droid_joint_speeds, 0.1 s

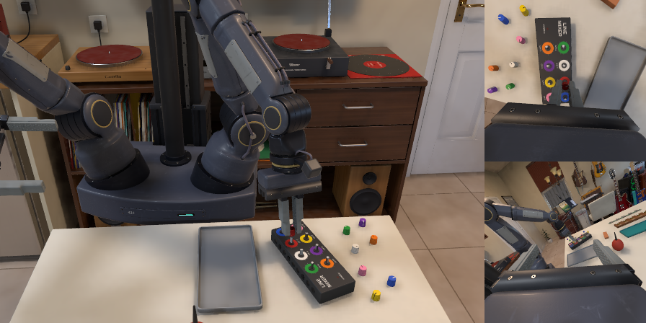R joints 18 29 14 85 56 92 91, 467 -99 273, -17 98 -7, 91 13 -39, 110. L joints -70 36 -101 124 30 41 154, 373 306 69, 24 9 -97, 34 -94 0, 13. Torso joints 454. Camera 1059 245 622, -86 -4 -51, -5 100 0

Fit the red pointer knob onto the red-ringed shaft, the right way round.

[0.00, 0.00, 0.00, 0.00, 0.00, 0.00, 0.00, 0.00, 0.09, 0.04, 0.06, 0.03, 0.12, -0.04, -0.11, 1.00, 0.000]
